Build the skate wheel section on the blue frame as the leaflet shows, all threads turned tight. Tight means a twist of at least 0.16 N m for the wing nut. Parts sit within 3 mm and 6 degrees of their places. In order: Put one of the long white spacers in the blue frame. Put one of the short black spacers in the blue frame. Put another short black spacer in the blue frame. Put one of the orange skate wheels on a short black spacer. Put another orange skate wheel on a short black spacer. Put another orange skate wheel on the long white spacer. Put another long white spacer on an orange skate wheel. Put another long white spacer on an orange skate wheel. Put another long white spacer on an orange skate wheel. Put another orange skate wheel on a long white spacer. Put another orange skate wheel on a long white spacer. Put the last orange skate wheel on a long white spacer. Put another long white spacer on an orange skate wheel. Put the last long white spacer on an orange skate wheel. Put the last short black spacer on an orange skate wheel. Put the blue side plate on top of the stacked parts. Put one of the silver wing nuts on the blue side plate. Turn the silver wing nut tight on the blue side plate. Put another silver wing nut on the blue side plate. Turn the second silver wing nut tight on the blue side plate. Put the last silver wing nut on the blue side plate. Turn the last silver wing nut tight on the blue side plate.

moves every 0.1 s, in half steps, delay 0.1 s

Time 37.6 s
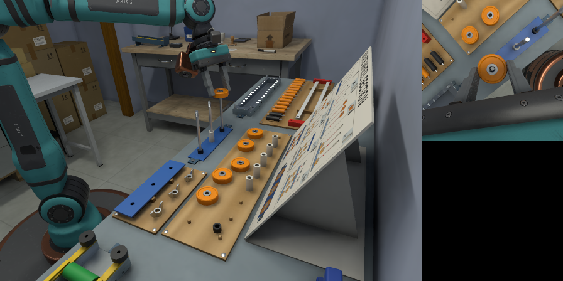C529 R503569440521593468417500445047

R498604500
R498606500
R498592500
R498570500
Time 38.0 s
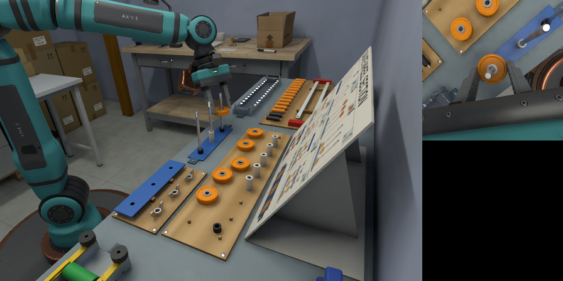C529 R503585440521592468417500445047

R496542500
R496524500502500500510
hold
hold
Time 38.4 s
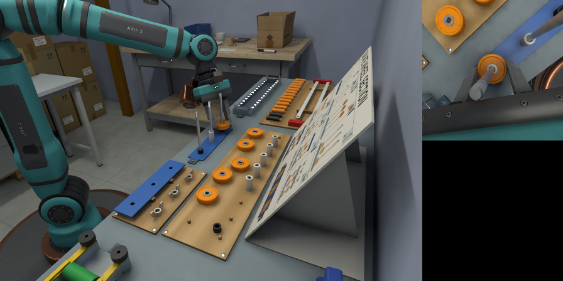C529 R503595440521593468417500445048

hold
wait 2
R498478498
R498454498
R498418500
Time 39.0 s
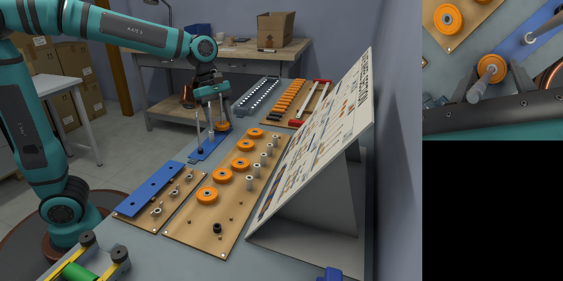C529 R502595440520593469417500445057

R498388498
R501368494
R506364482500498500503
R518386451500496500500
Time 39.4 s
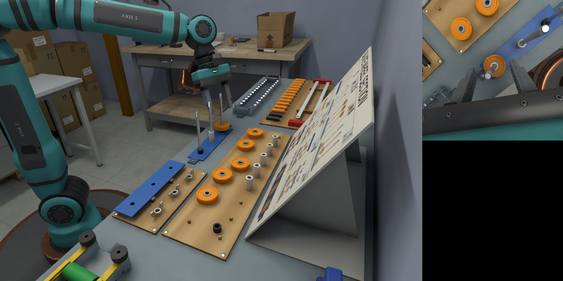C529 R503579440521593469417500445057

R531416416500492500505
R534456384498490500500
R527488366498488500500
R508514360498488498500
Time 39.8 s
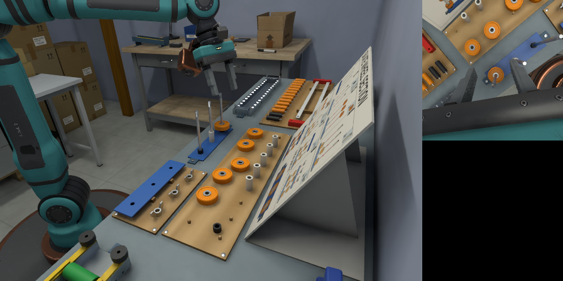C529 R507564430521593470419500442058

R490530359498486498500
R472538359498486498500
R462544362498486500500
R453546366498486500500
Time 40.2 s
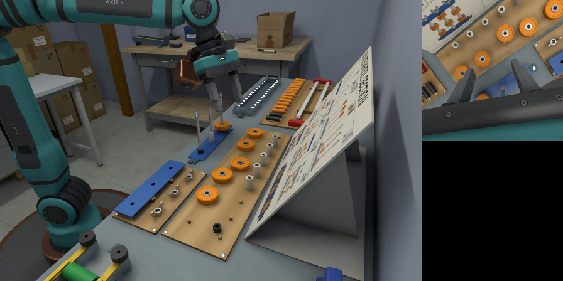C529 R507568407524593472423500436062

R451548367500486500500
R449548369500486500500
R449550369500486500500
R449550371498488500500
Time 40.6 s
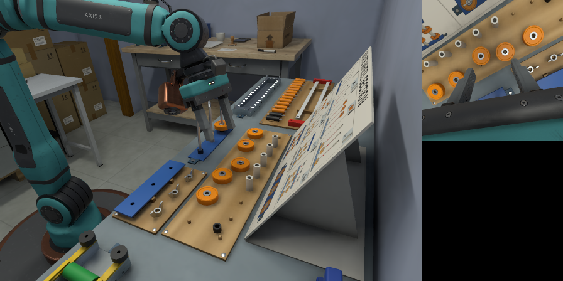C529 R501574388526593474428500430062

R452548380498488500500
R460548406498492500500
R473544436498494500500
R485532467
